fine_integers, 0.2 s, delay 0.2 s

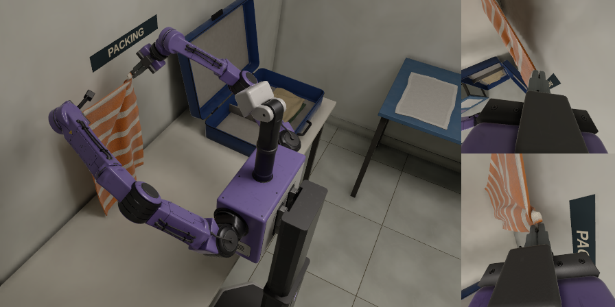R 672 -132 610, 62 34 -71, 75 0 66, 5. L 673 160 608, 52 -62 -59, 75 0 66, 2. Base. Camera -265 884 1535, 32 -64 -70, -87 -49 5
67166,-13223,61014,17651,20249,10429,544,67267,15991,60830,17451,13480,437,162,0,0,0

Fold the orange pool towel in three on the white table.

62924,-13390,57518,18148,20583,10022,421,63038,16052,57420,17620,13945,-96,33,2,0,-5
